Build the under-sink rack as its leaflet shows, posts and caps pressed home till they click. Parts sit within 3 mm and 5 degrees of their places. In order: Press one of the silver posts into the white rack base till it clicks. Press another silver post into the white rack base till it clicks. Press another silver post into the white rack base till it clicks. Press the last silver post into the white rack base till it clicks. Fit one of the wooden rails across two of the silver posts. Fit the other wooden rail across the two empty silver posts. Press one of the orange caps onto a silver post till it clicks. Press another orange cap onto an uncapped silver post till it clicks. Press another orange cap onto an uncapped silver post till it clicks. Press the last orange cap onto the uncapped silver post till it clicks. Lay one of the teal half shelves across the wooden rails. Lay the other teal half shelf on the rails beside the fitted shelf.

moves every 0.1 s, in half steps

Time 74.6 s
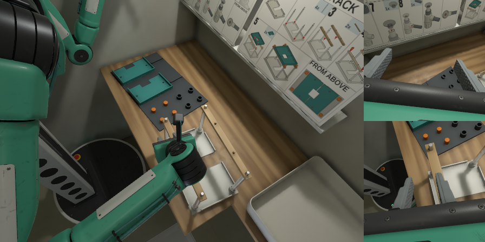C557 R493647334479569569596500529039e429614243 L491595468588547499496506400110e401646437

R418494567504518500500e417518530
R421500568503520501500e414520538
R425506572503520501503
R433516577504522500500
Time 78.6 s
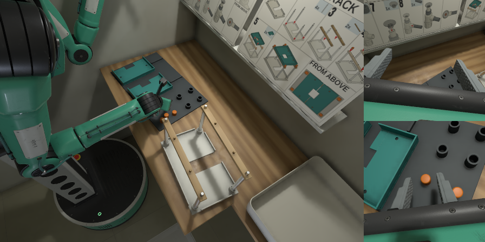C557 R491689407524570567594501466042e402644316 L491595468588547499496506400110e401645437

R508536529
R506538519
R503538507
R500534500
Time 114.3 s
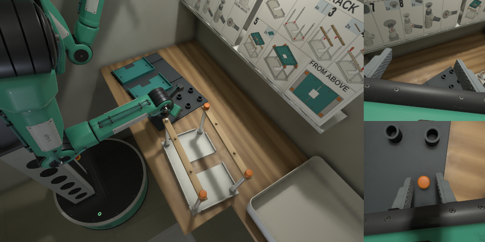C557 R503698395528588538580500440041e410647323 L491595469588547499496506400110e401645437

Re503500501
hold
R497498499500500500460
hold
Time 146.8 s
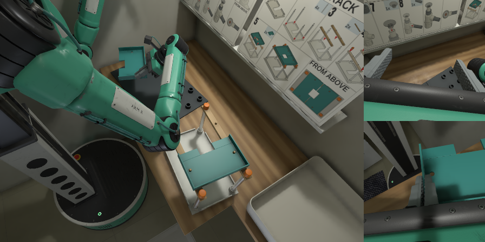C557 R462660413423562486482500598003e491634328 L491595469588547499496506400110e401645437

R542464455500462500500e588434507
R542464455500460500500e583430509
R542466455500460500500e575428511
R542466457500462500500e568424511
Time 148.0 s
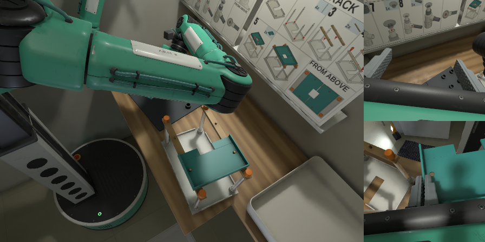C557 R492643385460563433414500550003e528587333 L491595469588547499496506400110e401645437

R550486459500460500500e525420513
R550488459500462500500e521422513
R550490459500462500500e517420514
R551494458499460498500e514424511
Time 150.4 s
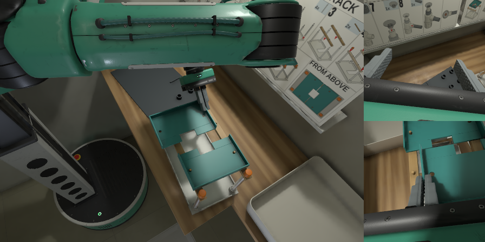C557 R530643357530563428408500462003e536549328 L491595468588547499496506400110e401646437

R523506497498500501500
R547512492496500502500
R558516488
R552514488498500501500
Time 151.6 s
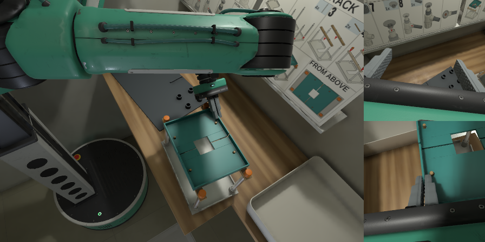C557 R542652355529561427408498462003e536555327 L491595468588547499496506400110e401646437

hold
hold
R497498499
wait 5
R498498501
hold
hold
hold
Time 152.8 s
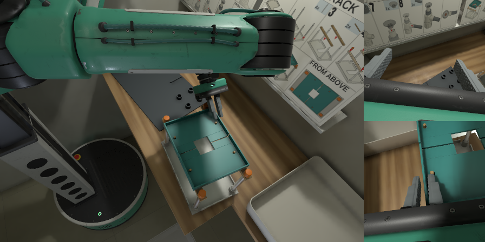C557 R542652355529561427407498462013e536555327 L491595468588547499496506400110e401646437

R498472501e501478497
R497444503500500500517e502462495
R491420515e500448496
R484412529500500500528
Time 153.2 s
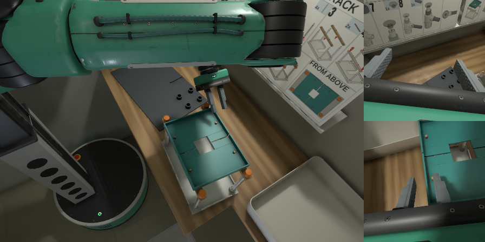C557 R541640357529562427408498462041e536548326 L491595468588547499496506400110e400645437

R480410544
R478416549500500500519
R478432545
R484448533
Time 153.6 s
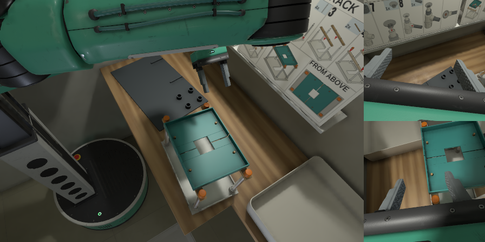C557 R537625367529562427408498462070e535539329 L491595469588547499496506400110e401645437

R490470517
hold
hold
hold
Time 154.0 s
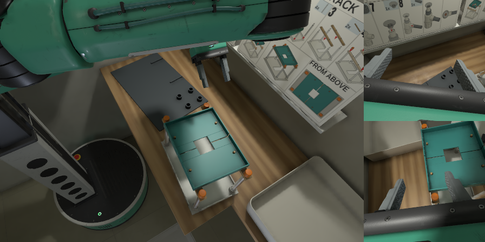C557 R537623368529562427408498462070e535538331 L491595468588547499496506400110e401645437

hold
hold
hold
hold
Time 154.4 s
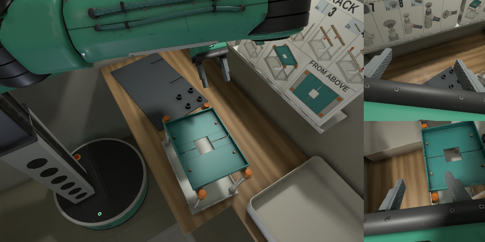C557 R537623368529562427408498462070e535538331 L491595468588547499496506400110e401645437

hold
hold
hold
hold
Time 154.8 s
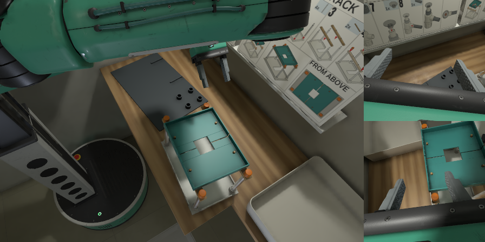C557 R537623368529562427408498462070e535538331 L491595468588547499496506400110e401645437

done
